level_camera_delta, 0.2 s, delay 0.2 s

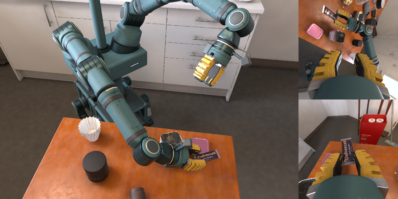R 165 700 394, 88 45 16, 18 0 -98, 27. L 179 494 558, -49 74 -46, -71 -65 -29, 33. Camera 831, 0 73 69, 100 0 0

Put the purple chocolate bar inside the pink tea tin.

R452452532505489474494 L500500500500500500499
